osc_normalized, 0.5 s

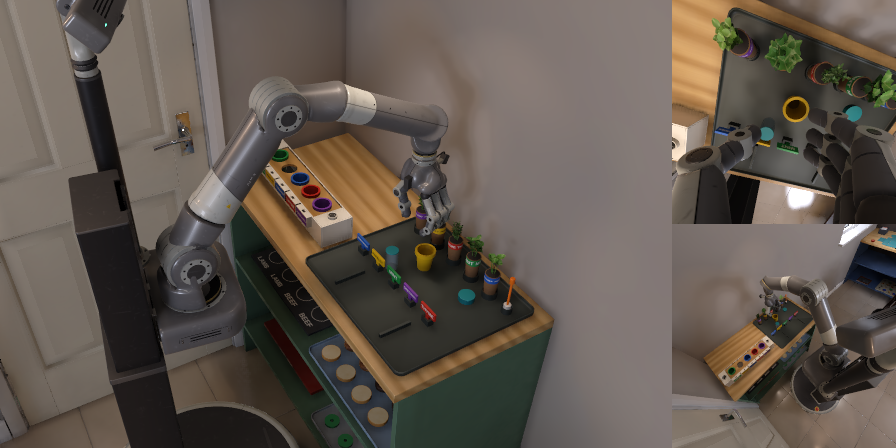R 659 62 165, 0 -2 -100, 42 -91 1, 60, tips 0 -43 176, 30 40 178, 0 41 178, -30 40 178. Base. Camera -47 -1231 1309, 27 73 -62, 94 -35 0

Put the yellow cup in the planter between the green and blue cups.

[0.098, -0.133, -0.307, 0.001, -0.010, -0.064, 0.22, 0.000, 0.000, 0.000, 0.000, 0.000, 0.000, 0.000, 0.000, 0.000, 0.000, 0.000, 0.000, 0.000, 0.000, 0.000]
